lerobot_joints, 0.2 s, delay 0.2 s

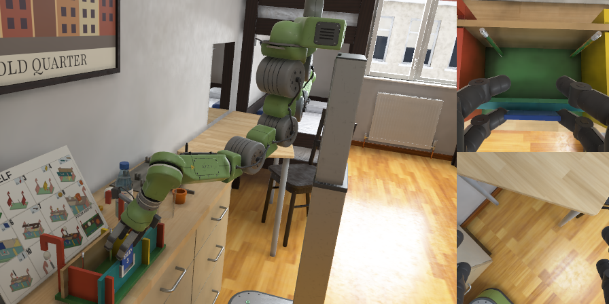R joints 91 -5 85 32 59 -115 87, 160 -721 225, 34 -28 -90, -71 -71 -5, 126, tips 18 -74 147, 18 74 147, -18 74 147, -18 -74 147. L joints 67 -7 67 42 60 -110 62, 368 610 118, 44 0 -90, 1 -100 0, 42, tips 19 29 147, 18 -29 146, -18 -33 147, -18 33 147. Torso joints 757. Base. Camera -92 1393 686, 24 -92 -32, -96 -28 9
{"right_j1.pos": 90.8, "right_j2.pos": -5.4, "right_j3.pos": 84.8, "right_j4.pos": 31.8, "right_j5.pos": 58.6, "right_j6.pos": -115.1, "right_j7.pos": 87.5, "right_grip.pos": 100, "right_thumb_x.pos": 18.4, "right_thumb_y.pos": -73.9, "right_thumb_z.pos": 146.7, "right_index_x.pos": 18.4, "right_index_y.pos": 73.7, "right_index_z.pos": 146.7, "right_middle_x.pos": -18.4, "right_middle_y.pos": 73.7, "right_middle_z.pos": 146.7, "right_ring_x.pos": -18.4, "right_ring_y.pos": -73.7, "right_ring_z.pos": 146.7, "left_j1.pos": 66.9, "left_j2.pos": -7.4, "left_j3.pos": 67.1, "left_j4.pos": 41.8, "left_j5.pos": 59.6, "left_j6.pos": -109.9, "left_j7.pos": 61.6, "left_grip.pos": 33, "left_thumb_x.pos": 18.6, "left_thumb_y.pos": 29.1, "left_thumb_z.pos": 146.9, "left_index_x.pos": 18.4, "left_index_y.pos": -28.9, "left_index_z.pos": 146.4, "left_middle_x.pos": -18.4, "left_middle_y.pos": -32.8, "left_middle_z.pos": 146.7, "left_ring_x.pos": -18.4, "left_ring_y.pos": 32.5, "left_ring_z.pos": 146.8, "t1.pos": 757.5, "forward.pos": 0.0, "left.pos": 0.0, "turn_left.pos": 0.0}

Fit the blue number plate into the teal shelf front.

{"right_j1.pos": 90.8, "right_j2.pos": -5.5, "right_j3.pos": 84.8, "right_j4.pos": 31.8, "right_j5.pos": 58.6, "right_j6.pos": -115.1, "right_j7.pos": 87.5, "right_grip.pos": 100, "right_thumb_x.pos": 18.4, "right_thumb_y.pos": -73.8, "right_thumb_z.pos": 146.7, "right_index_x.pos": 18.4, "right_index_y.pos": 73.6, "right_index_z.pos": 146.7, "right_middle_x.pos": -18.4, "right_middle_y.pos": 73.6, "right_middle_z.pos": 146.7, "right_ring_x.pos": -18.4, "right_ring_y.pos": -73.6, "right_ring_z.pos": 146.7, "left_j1.pos": 66.9, "left_j2.pos": -7.3, "left_j3.pos": 66.0, "left_j4.pos": 41.8, "left_j5.pos": 58.9, "left_j6.pos": -108.5, "left_j7.pos": 60.4, "left_grip.pos": 33, "left_thumb_x.pos": 18.5, "left_thumb_y.pos": 29.3, "left_thumb_z.pos": 146.4, "left_index_x.pos": 18.4, "left_index_y.pos": -29.6, "left_index_z.pos": 146.4, "left_middle_x.pos": -18.4, "left_middle_y.pos": 7.2, "left_middle_z.pos": 131.3, "left_ring_x.pos": -18.4, "left_ring_y.pos": -7.5, "left_ring_z.pos": 130.8, "t1.pos": 757.5, "forward.pos": 0.0, "left.pos": -0.1, "turn_left.pos": 0.0}
